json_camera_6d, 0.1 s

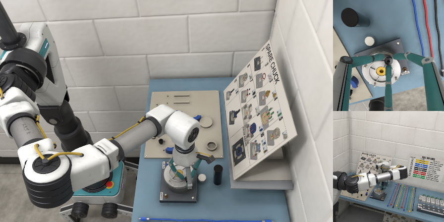R 74 237 1087, 9 64 76, -79 51 -34, 24, tips 0 -18 199, 16 9 199, -16 9 200. Base. Camera 1073, -9 -64 -76
{"arm": {"position": [0.074, 0.237, 1.087], "rotation": [0.609, 0.567, -0.555, -0.788, 0.513, -0.340], "gripper": 0.024, "thumb": [0.000, -0.018, 0.199], "index": [0.016, 0.009, 0.199], "middle": [-0.016, 0.009, 0.200]}, "base": [0.000, 0.000, 0.000]}

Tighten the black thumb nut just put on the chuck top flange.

{"arm": {"position": [0.074, 0.236, 1.087], "rotation": [0.607, 0.569, -0.556, -0.790, 0.512, -0.339], "gripper": 0.018, "thumb": [0.000, -0.015, 0.199], "index": [0.013, 0.007, 0.199], "middle": [-0.012, 0.007, 0.200]}, "base": [0.000, 0.000, 0.000]}
